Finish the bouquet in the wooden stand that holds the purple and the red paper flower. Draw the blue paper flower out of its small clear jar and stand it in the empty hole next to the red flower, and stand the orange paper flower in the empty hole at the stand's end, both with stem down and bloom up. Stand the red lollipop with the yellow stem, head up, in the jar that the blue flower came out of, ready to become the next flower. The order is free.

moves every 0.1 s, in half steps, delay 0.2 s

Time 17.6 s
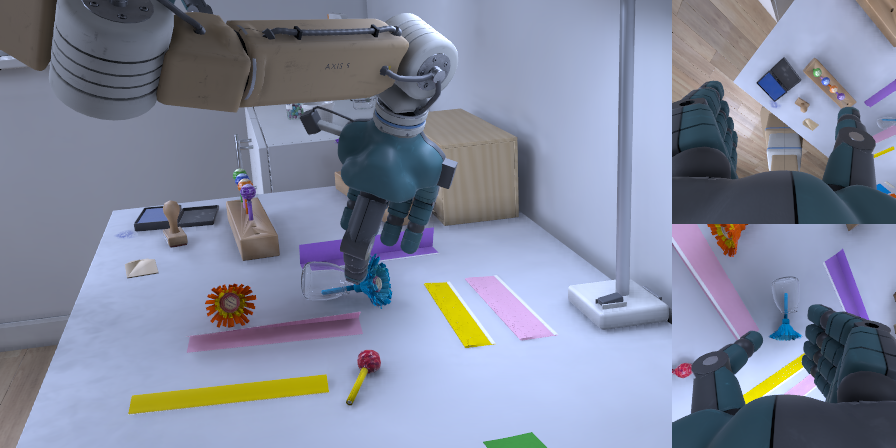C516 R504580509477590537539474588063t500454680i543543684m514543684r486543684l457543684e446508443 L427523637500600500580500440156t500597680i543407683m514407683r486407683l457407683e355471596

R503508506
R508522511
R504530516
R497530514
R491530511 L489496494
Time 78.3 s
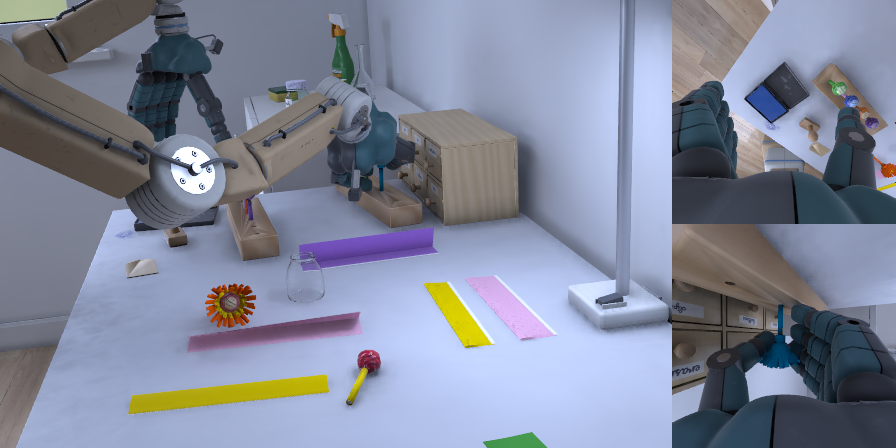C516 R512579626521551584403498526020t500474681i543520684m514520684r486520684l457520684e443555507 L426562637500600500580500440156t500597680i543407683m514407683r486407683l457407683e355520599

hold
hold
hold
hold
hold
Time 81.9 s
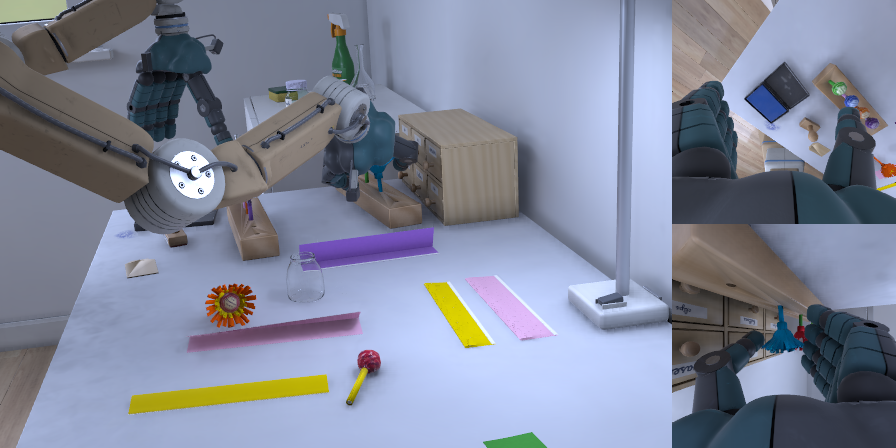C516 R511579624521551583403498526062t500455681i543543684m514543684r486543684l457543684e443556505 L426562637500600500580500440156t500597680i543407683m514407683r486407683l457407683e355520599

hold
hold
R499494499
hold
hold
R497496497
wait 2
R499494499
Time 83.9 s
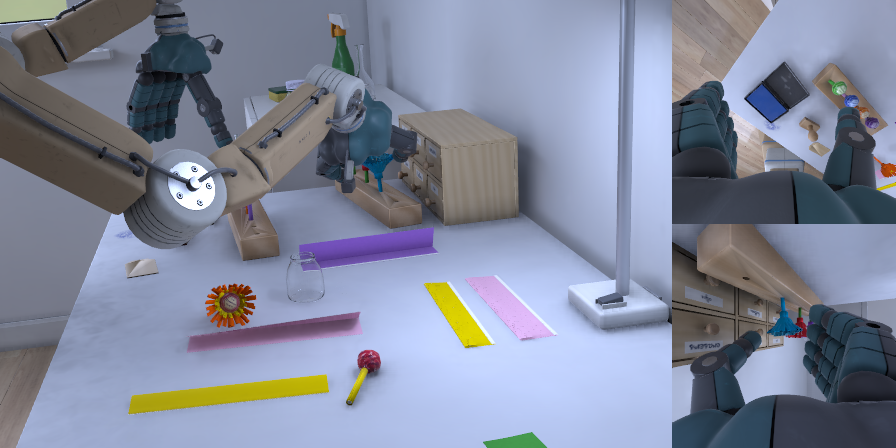C516 R510573616522551583404498526067t500452681i543545684m514545684r486545684l457545684e445558496 L426562637500600500580500440156t500597680i543407683m514407683r486407683l457407683e355520599

hold
hold
R499492499 L493494496
R499482499e500484511 L493484496e504470499
R496470499501500499500e498470513 L494472497e504452499
R496456499e498456513 L494458497e503436497
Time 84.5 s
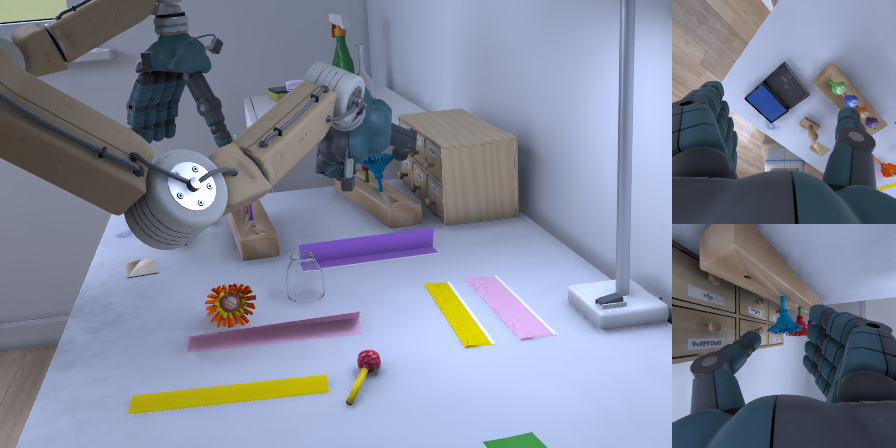C516 R510572616521551583403498526067t500452681i543545684m514545684r486545684l457545684e445558496 L426562637500600500580500440156t500597680i543407683m514407683r486407683l457407683e355520599

R496450499e498450516 L492450497e503428497
R496446499e501446516 L492446497e504426499
R496450499e498448516 L494452497e503428497
R497452500e498450516 L494454497e504428496
R497458500e498452516 L493458496e504432496
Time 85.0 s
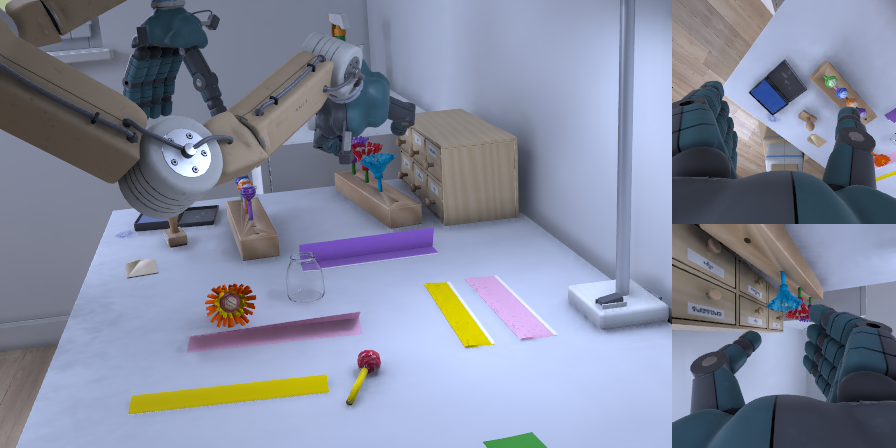C516 R510560615521551584403498526067t500452681i543545684m514545684r486545684l457545684e445548496 L426550637500600500580500440156t500597680i543407683m514407683r486407683l457407683e355508598

R496458499e498452516 L493458496e504434496
R496456499e500452514 L493458496e504434496
R496458499e498452516 L492460497e504434496
R496456499e498450516 L492458497e503432497
R496456499e500450514 L492458497e504430496
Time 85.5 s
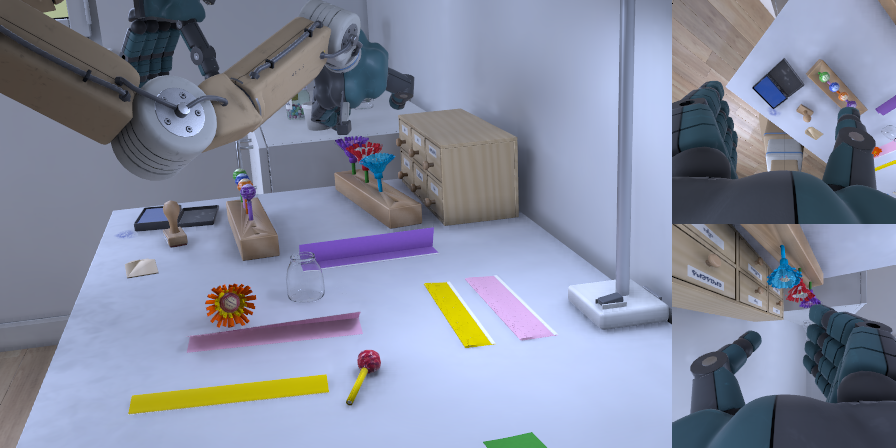C516 R510549616521551584403498526067t500452681i543545684m514545684r486545684l457545684e444536496 L426539637500600500580500440156t500597680i543407683m514407683r486407683l457407683e355495597

R496456499e500450514 L493456496e504430496
R496456499e500450514 L492456494e504430496
R496454499e501448516 L492456494e504430496
R496458499e498448516 L490460496e504432496
R497466497e498452516 L490468496e504436496
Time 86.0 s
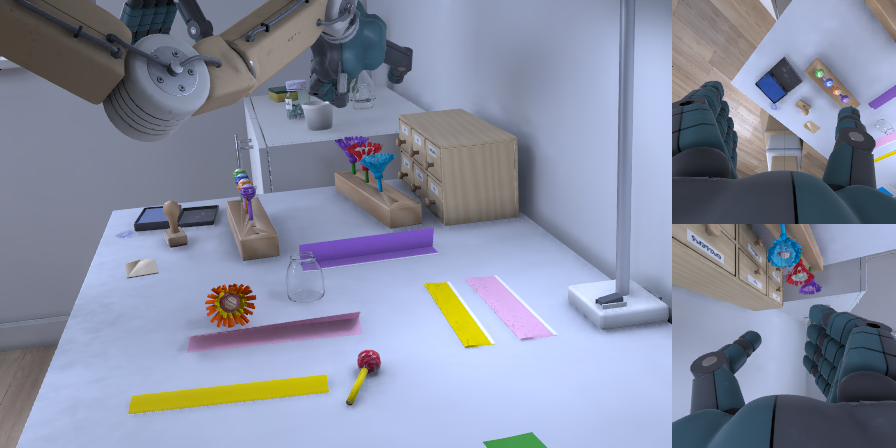C516 R510538616521551584403498526067t500452681i543545684m514545684r486545684l457545684e444524496 L426528637500600500580500440156t500597680i543407683m514407683r486407683l457407683e354482597

R497478497e498466516 L490480496e506450497
hold
hold
R497494500
hold
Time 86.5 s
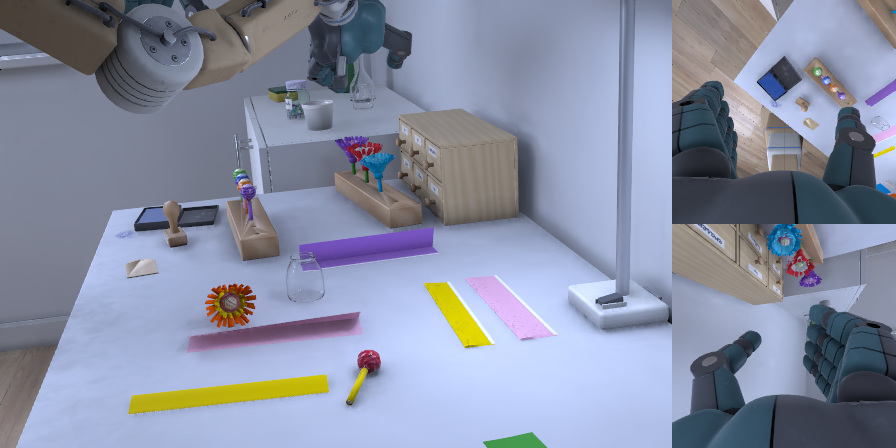C516 R510533615521551583403498526067t500452681i543545684m514545684r486545684l457545684e443516496 L426523637500600500580500440156t500597680i543407683m514407683r486407683l457407683e354473596

hold
R489504486498504507500t500504500i500496500m500496500r500496500l500496500
R481518469500512517500t500510500i500490500m500490500r500490500l500490500
R474532447502520526500t500512500i500488500m500488500r500488500l500488500
R469538430504526533500t500512500i500489500m500489500r500489500l500489500
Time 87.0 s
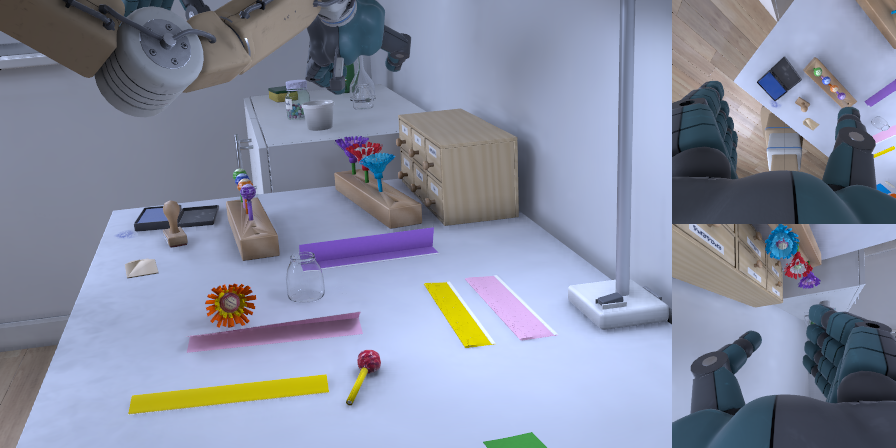C516 R509534614521552583404495528064t500453681i543543684m514543684r486543684l457543684e443517496 L426523637500600500580500440156t500597680i543407683m514407683r486407683l457407683e354474596

R469538413504532538500t500503499i500498499m500498499r500498499l500498499
R472532405502536542500t500506498i500497499m500497499r500497499l500497499
R478526396502538542500t500504500i500497500m500497500r500497500l500497500
R483520394501538541500t500503500i500498500m500498500r500498500l500498500
R489516388497540540500t500504499i500498500m500498500r500498500l500498500
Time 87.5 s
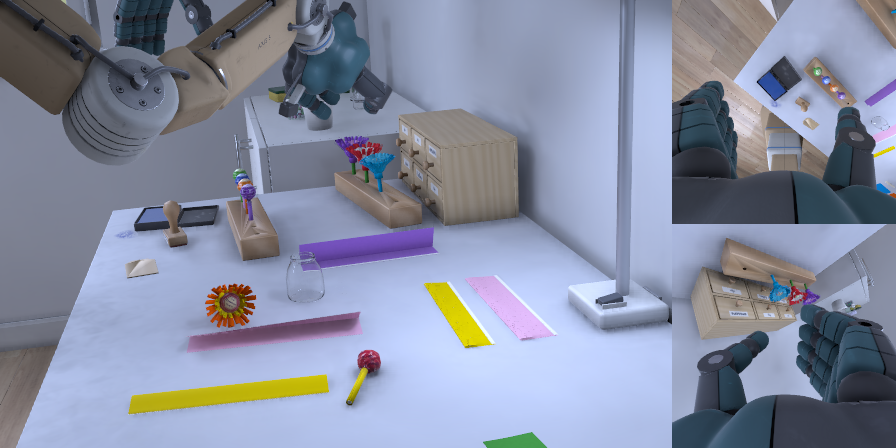C516 R502544594526557578421466551044t500463680i543533683m514533683r486533683l457533683e438526476 L426523637500600500580500440156t500597680i543407683m514407683r486407683l457407683e354473596

R493514387494540539500t500500501i500499500m500499500r500499500l500499500
R496516387492542538500t500502500
R498520388492544538500t500501500
R502522390489544538500t500501500
R506524391487546535500
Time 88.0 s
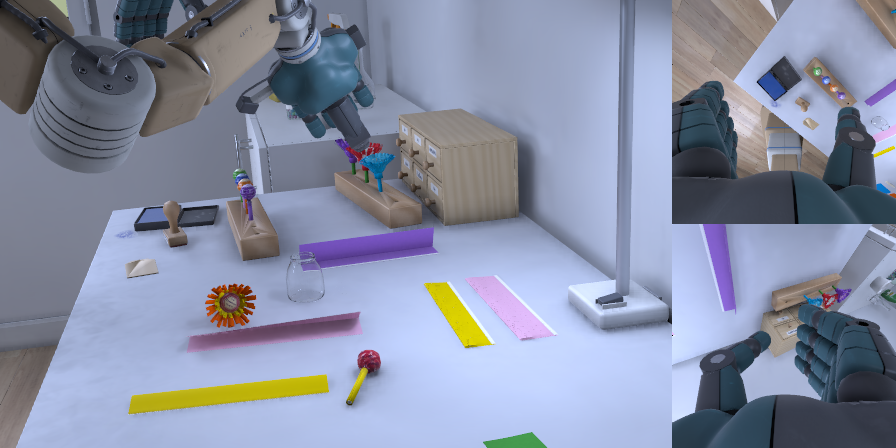C516 R500551561530571564468445577038t500466680i543530683m514530683r486530683l457530683e438521449 L426523637500600500580500440156t500597680i543407683m514407683r486407683l457407683e354473597

R506528394485546534500
R506532394487546532500
R509532394487548532500
R509532394485550531500
R506532397485550528500
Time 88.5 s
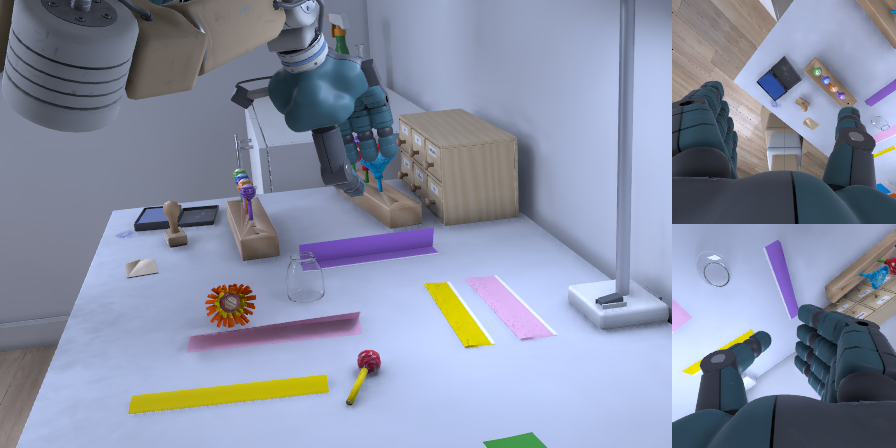C516 R502560531527586542522452585037t500467680i543530683m514530683r486530683l457530683e440509432 L426523637500600500580500440156t500597680i543407683m514407683r486407683l457407683e354473597

R506532397485550528500
R503532397485550528500
R502530398485550525500
R499528398487550524500
R495526399487550524500
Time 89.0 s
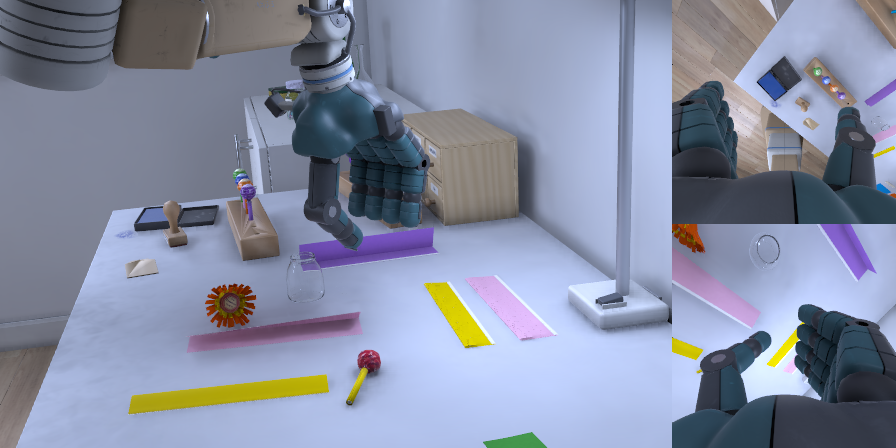C516 R504571502516597520570475566037t500467680i543530683m514530683r486530683l457530683e441500424 L426523637500600500580500440156t500597680i543407683m514407683r486407683l457407683e354473597

R492524399485552522500
R488522401484552521500
R487522412487546518500
R488522428490538515500
R490528452493524510500
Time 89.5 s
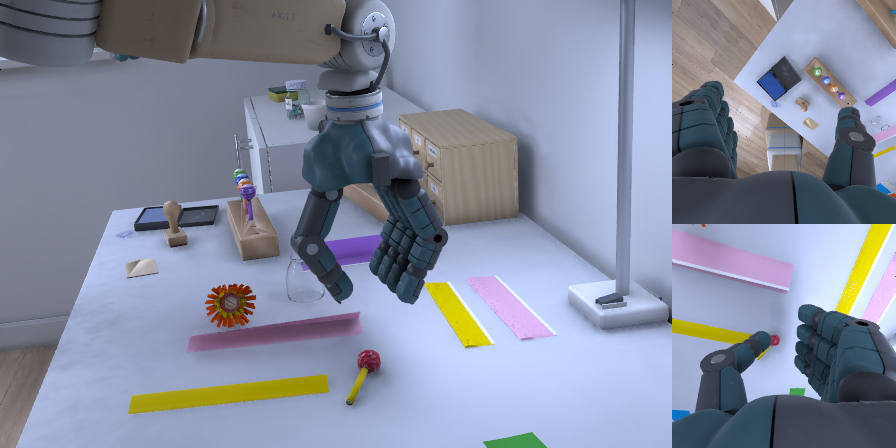C516 R502579475499600503597500526037t500467680i543530683m514530683r486530683l457530683e440495419 L426523637500600500580500440156t500597680i543407683m514407683r486407683l457407683e354473597

R493532476496512504500
R496526490
R496516499
R497504500499500499500
R497498500 L493496496
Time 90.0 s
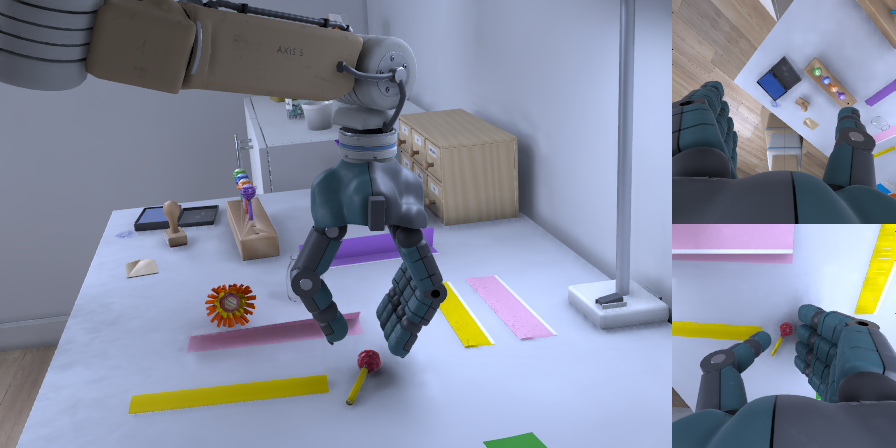C516 R501587466492600500599508509037t500467680i543530683m514530683r486530683l457530683e438499420 L426523637500600500580500440156t500597680i543407683m514407683r486407683l457407683e354473597

hold
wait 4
R497494500
hold
hold
hold
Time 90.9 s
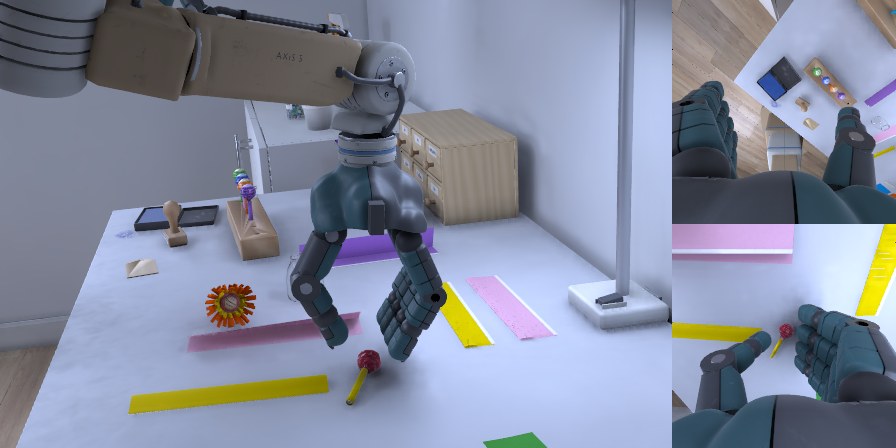C516 R501589466493600499599507509037t500467680i543530683m514530683r486530683l457530683e438500421 L427523637500600500580500440156t500597680i543407683m514407683r486407683l457407683e354472597

R499498499
R499502499t500503500i500499500m500499500r500499500l500499500
R497504497t500502500i500498500m500498500r500498500l500498500
R497506497i500499500m500499500r500499500l500499500
R497506497t500504499i500498500m500498500r500498500l500498500
R497506497500500497500t500501500i500500501m500500501r500500501l500500501
R497506497t500503500i500499500m500499500r500499500l500499500
